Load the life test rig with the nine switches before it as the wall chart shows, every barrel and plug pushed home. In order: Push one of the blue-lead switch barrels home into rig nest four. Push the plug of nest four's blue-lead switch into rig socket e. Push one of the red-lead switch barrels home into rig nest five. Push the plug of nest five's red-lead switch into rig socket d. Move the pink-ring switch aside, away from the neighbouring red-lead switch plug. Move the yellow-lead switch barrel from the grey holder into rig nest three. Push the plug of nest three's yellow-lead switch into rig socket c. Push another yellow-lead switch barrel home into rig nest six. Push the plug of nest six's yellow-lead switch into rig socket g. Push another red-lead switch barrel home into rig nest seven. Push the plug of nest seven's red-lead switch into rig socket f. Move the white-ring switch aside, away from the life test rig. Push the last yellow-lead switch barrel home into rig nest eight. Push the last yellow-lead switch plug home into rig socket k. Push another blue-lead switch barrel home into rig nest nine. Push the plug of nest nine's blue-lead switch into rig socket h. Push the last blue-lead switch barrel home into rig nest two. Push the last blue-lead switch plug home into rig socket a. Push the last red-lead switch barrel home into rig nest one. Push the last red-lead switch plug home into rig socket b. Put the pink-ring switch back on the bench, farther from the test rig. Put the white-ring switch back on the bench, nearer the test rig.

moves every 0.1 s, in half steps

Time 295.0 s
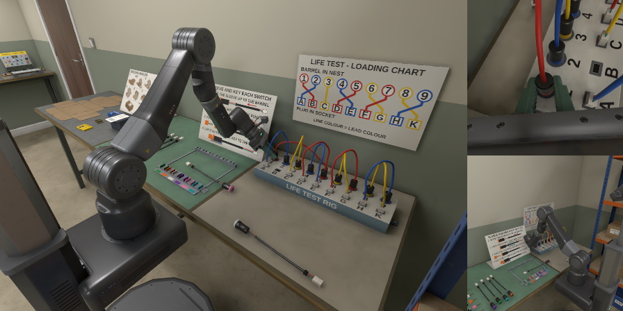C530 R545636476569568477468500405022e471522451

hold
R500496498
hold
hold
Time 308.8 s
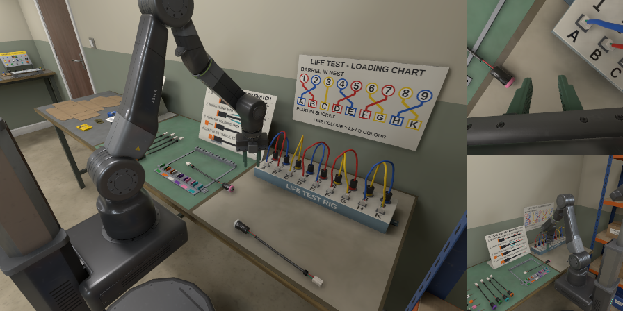C530 R514626444501600507599498511036e461494417

R408504482461426492500
R414502487467428489500
R429508494472436487500
R447524498483450488500
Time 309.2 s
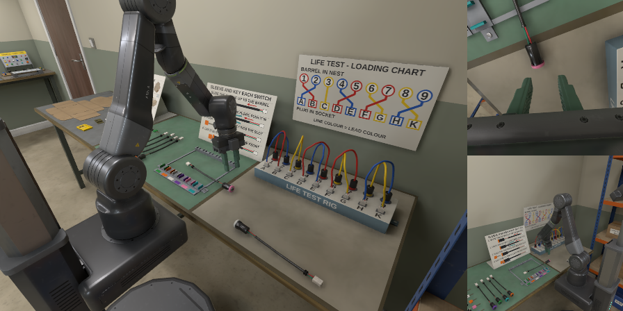C530 R496628441512598484580500560036e450492422

R466538500489466493500
R482538500496482496500
R492528499
R498514498
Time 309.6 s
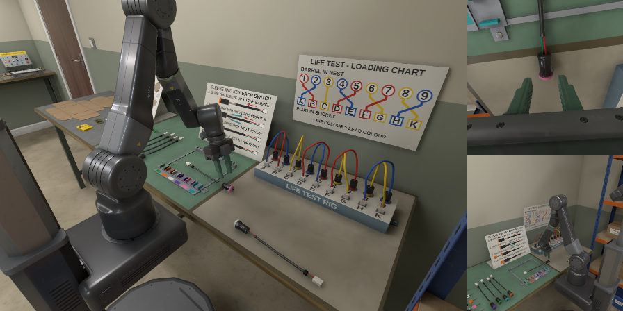C530 R491635441519597482569500572036e449495429

R500504498500500500500
hold
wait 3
R502500498
hold
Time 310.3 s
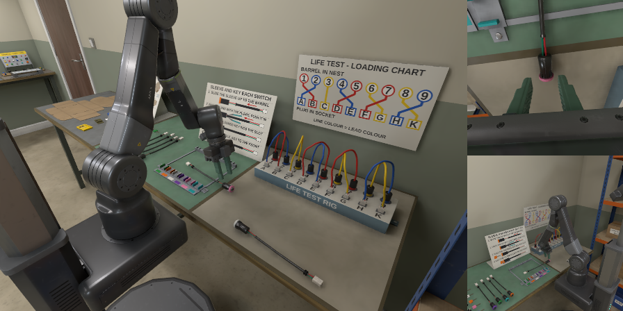C530 R491636441519597482569500572036e450496429

hold
hold
R502508498
R504520498
R504528498
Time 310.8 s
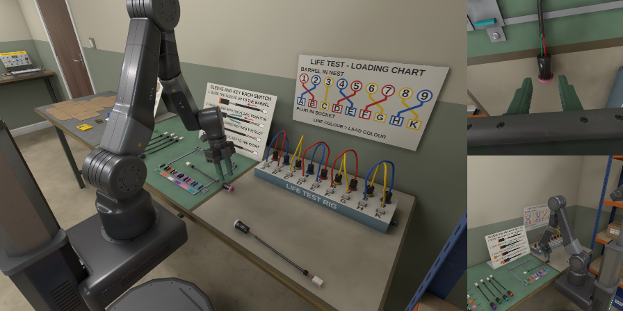C530 R492638441519597482569500572036e452497431

R502530500
R500530498
R500530498
R500528500
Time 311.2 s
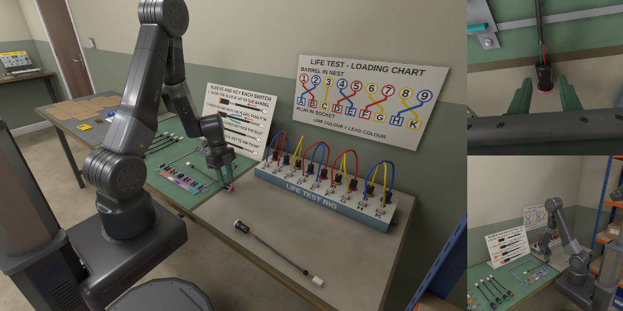C530 R493645441519597482569500572036e456502436

R500524498
R498518498
R498514498
hold
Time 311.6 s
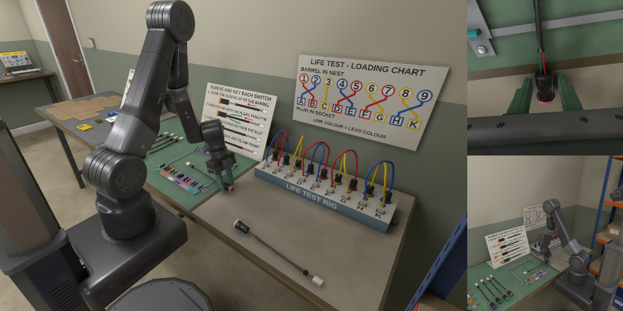C530 R492649441519597482569500572036e459505440

hold
R498500498
R498500498500500500464
hold
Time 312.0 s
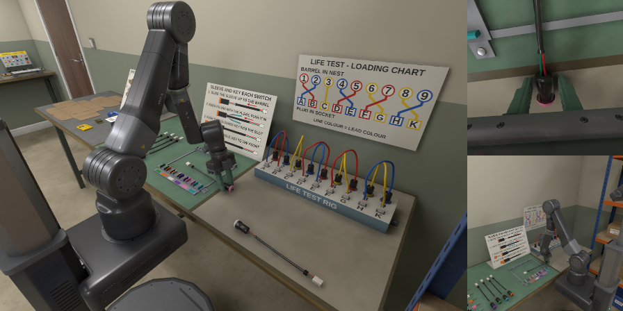C530 R492650441519597482569500572036e459505440

hold
hold
hold
hold
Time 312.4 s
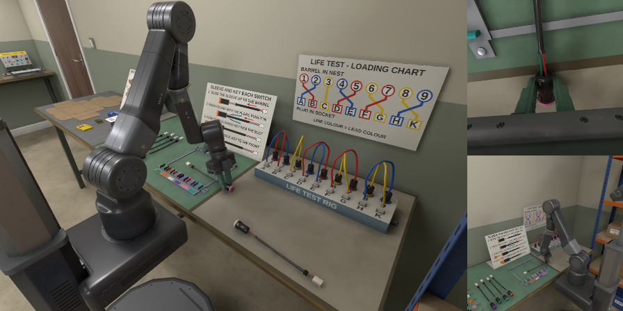C530 R492650441519597482569500572022e459505440

hold
hold
R500496498502500502500
R500490500
R498486500504500504500
